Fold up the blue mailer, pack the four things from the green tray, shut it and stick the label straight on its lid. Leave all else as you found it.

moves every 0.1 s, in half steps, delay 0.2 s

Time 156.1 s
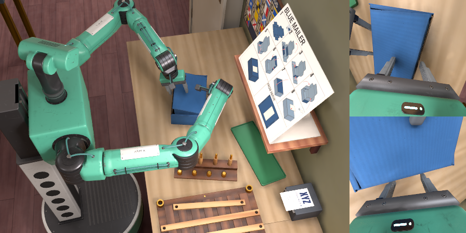C555 R533866532481591538506463593070e500806428 L496856535522598498403522507069e433800616

L492514497500500524500e523502479
L494518497502500514500
L496518497
L496518497500500502500
L498514500
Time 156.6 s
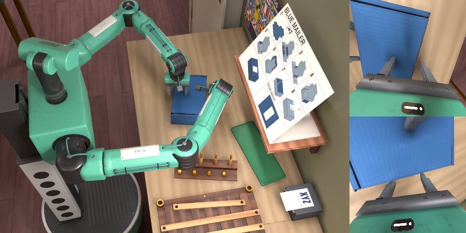C555 R533866532481591538506463593070e500806428 L495859535500600500400500507069e439799611

L498514500
hold
hold
R511476479495492491500 L496508497
R521450455488482482460 L496504497499500504500
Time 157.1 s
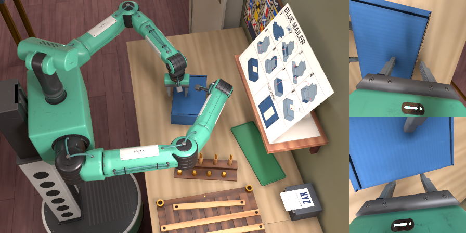C555 R532866532481591538506463593070e500806428 L495861535502600500400502507068e439801611

R511430425483472475460 L496496497497500504500
R492428400480466471469e496424431 L496486497
R474430387480464469500e490420414 L498478498496500501500
R459438381478464469500 L500476500496500501500
R455444380478464469500 L505476505496500501500
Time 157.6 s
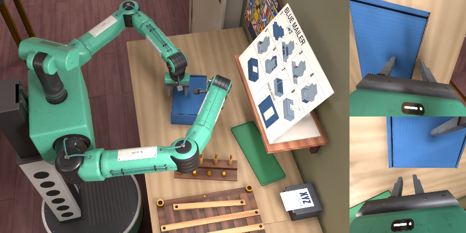C555 R534851514494597522478477595028e500793418 L494859535500600498400500508068e439800612

R461448379478464469500 L515476508496500499460
R478456375478464469500 L523482511498500500460
R495462370478464469500 L530486517498500502460
R521476372478466469500e459480405 L534486519496500499460
R543488375478466470500e460492413 L534486519496500499500
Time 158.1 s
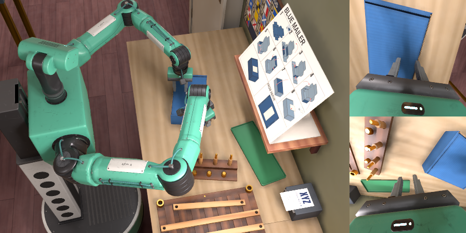C555 R526837481521598505445507583028e493776390 L499854538499600494400500507030e438799612

R564500384476464468500e465510422 L531488521496500499500
R578512396478464469500e470522431 L532488519
R587518404478466469500e473528437 L533488521498500500500
R593518404479466467500e474528446 L533486521496500499500
R593520406479464467500 L531488521496500499500
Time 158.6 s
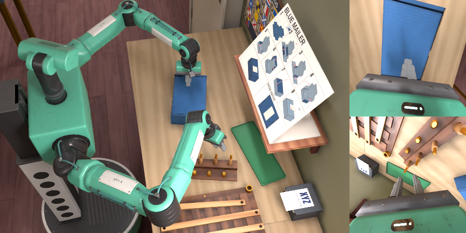C555 R542837449548588498428541556028e482775366 L508850543499600491400500507000e439799611

R591522406479464467500 L531488521496500499500
R589526406479464467500 L530488519
R589528406481464467500e472538457 L526488516498500500500e512494488
R587530406480464469500 L522490513498500500500e510494489
R584528407480466469500 L518492513498500500500e507496491
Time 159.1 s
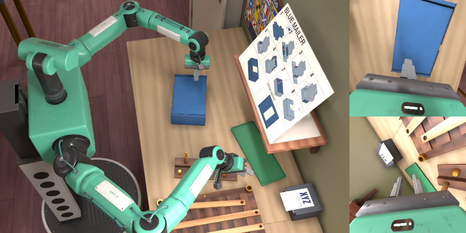C555 R568844423573568502433571520028e473785350 L518848549499599488400500508000e441799609

R570524423484472471500 L513494510498500500500e507504493
R551516443487478478500e494540487 L507496507e505502495
R527508468494488489500e499532494 L501498504
R505502491499496496500
R498494502
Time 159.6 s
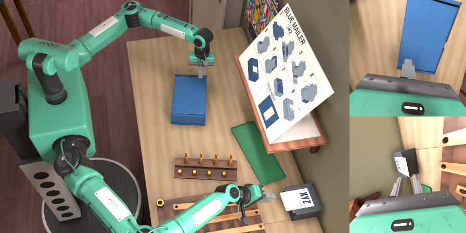C555 R587851401585551514450586492028e467795342 L522846551499599486400500507000e442798608

hold
hold
hold
R499496504 L498498502
hold
hold
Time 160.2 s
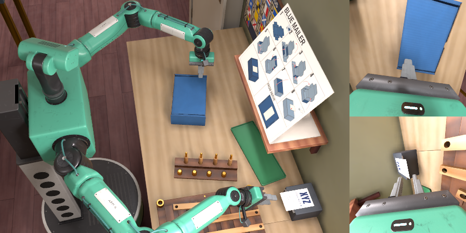C555 R587851401585550515451587491028e467797341 L522846551499599486400500508000e442797608

hold
R514506502
R532516503
R540520502 L498500502
R536520501
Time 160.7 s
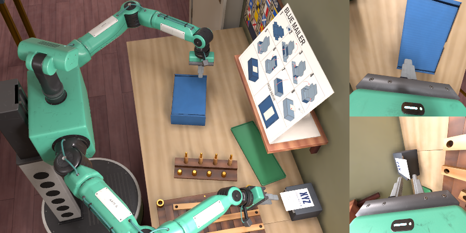C555 R590852402585550515451587491028e468797342 L522846551499599486400500508000e442797608

R532512503
R526508504
R523506505
R523504507 L498498502
R516496504500502500500
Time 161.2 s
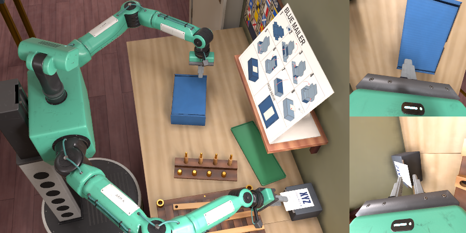C555 R600857402585550515451587491028e475798349 L522846551499599486400500508000e442797608

R506488501
hold
hold
hold
R498498502500500500472
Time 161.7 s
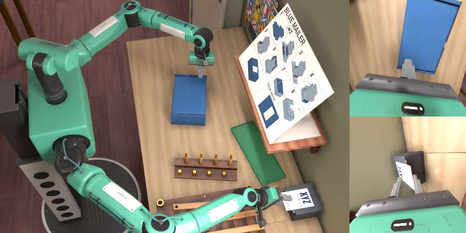C555 R603856403586550514451587492028e478798352 L522846551499599486400500508000e442797608

hold
hold
hold
hold
hold
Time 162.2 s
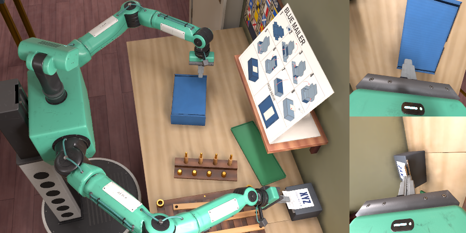C555 R604855403586549514451587492000e478798353 L522846551499599486400500507000e442797608

R486478500e496478499
R476452498e489464492
R470428498e480458485
R468426499e479476481
R459428514e479490479
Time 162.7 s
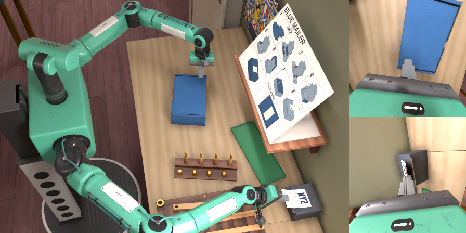C555 R601849402586550514451587492000e476794351 L522846551499599486400500508000e442797608

R448440539500502500500e480488483
R431464569500504500500
R418484593500504500500
R414498603500506500500
R414500605500506500500e528492530
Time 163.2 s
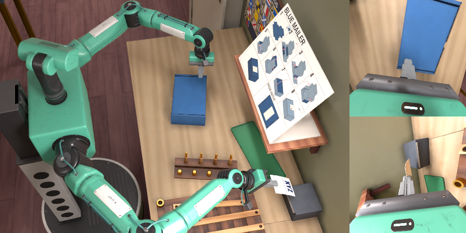C555 R586835413586550513450587493000e470790345 L522846551499599486400500508000e442797608

R416498603500506500500e534484541
R416496605500506500500e541486551
R418498607500504500500e548490562
R420498607500504500500e552486574
R422502608500506500500e554474589
